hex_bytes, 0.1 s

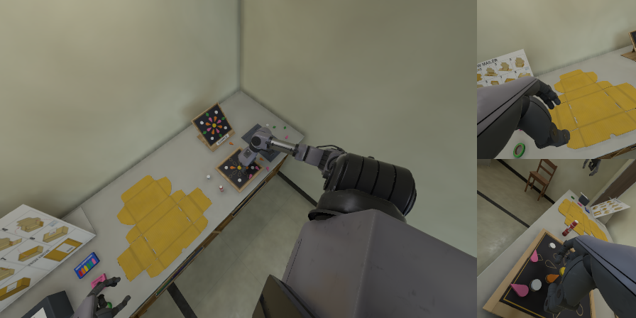R 50 843 351, 0 100 0, -75 1 -66, 24, tips 16 19 109, 23 71 110, 5 44 70, -11 40 63, -27 37 57. L -383 647 -166, 23 94 26, 76 -1 -65, 50, tips 15 -14 124, 23 -79 125, 5 -79 125, -11 -41 66, -27 -38 59. Base. Head -60 65. Camera 1660, 0 90 43, 100 0 0

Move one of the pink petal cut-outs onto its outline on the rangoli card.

86A7828068057FE81FC4580080F80080080080080080080080080080080480580E80080080080080080079E800800800800800800800800800800800800800800800800800800800800
